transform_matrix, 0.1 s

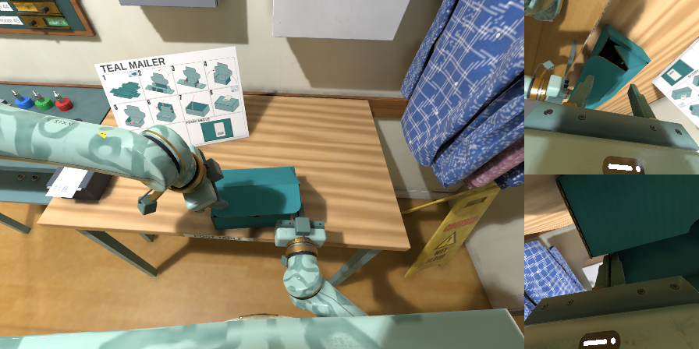R 417 -105 907, 100 -4 -6, 4 100 7, 2. L 392 82 1007, 31 -23 -92, 91 36 22, 62. Base. Camera 110 -3 1456, 58 -3 -82, -5 -100 0
right matrix: -0.058 0.045 0.997 0.417 0.077 0.996 -0.040 -0.105 -0.995 0.074 -0.062 0.907; gripper: 0.002
left matrix: -0.278 0.907 0.315 0.392 0.907 0.356 -0.225 0.082 -0.317 0.223 -0.922 1.007; gripper: 0.062
base: 0.000 0.000 0.000

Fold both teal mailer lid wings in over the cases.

right matrix: -0.055 0.046 0.997 0.417 0.079 0.996 -0.042 -0.105 -0.995 0.077 -0.058 0.907; gripper: 0.000
left matrix: -0.158 0.978 0.133 0.404 0.977 0.174 -0.121 0.058 -0.142 0.111 -0.984 1.009
